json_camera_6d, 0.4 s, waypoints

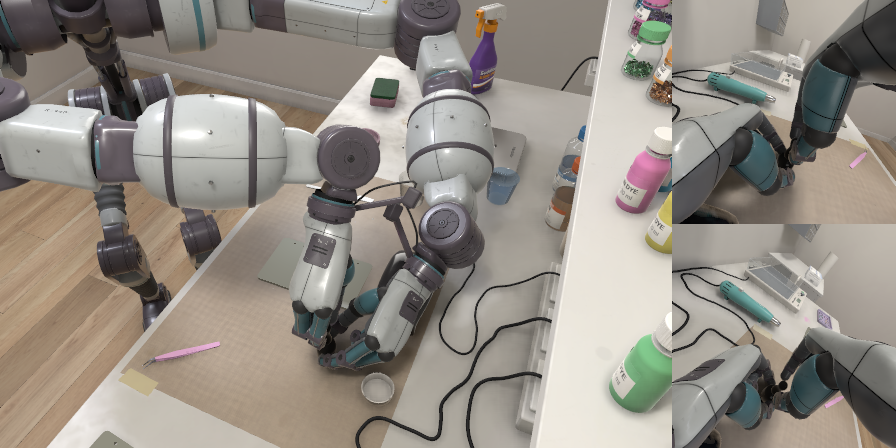R -17 148 747, -1 71 70, -39 65 -66, 11, tips 21 36 153, 23 80 155, 9 53 91. L -9 188 782, -75 46 47, 2 -70 72, 12, tips 22 -35 153, 24 -78 155, 9 -56 79. Camera 700, 0 -72 -69
{"right": {"position": [-0.017, 0.148, 0.747], "rotation": [0.921, 0.280, -0.269, -0.389, 0.646, -0.657], "gripper": 0.011, "thumb": [0.021, 0.036, 0.153], "index": [0.023, 0.080, 0.155], "middle": [0.009, 0.053, 0.091]}, "left": {"position": [-0.009, 0.188, 0.782], "rotation": [-0.655, -0.552, -0.516, 0.022, -0.696, 0.717], "gripper": 0.012, "thumb": [0.022, -0.035, 0.153], "index": [0.024, -0.078, 0.155], "middle": [0.009, -0.056, 0.079]}}

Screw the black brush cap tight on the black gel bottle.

{"right": {"position": [-0.016, 0.149, 0.747], "rotation": [0.851, -0.362, 0.381, 0.525, 0.601, -0.603], "gripper": 0.011, "thumb": [0.022, 0.035, 0.153], "index": [0.023, 0.079, 0.155], "middle": [0.009, 0.054, 0.093]}, "left": {"position": [-0.010, 0.188, 0.782], "rotation": [-0.662, -0.545, -0.516, 0.014, -0.696, 0.717], "gripper": 0.000, "thumb": [0.025, -0.063, 0.144], "index": [0.028, -0.050, 0.144], "middle": [0.009, -0.055, 0.079]}}
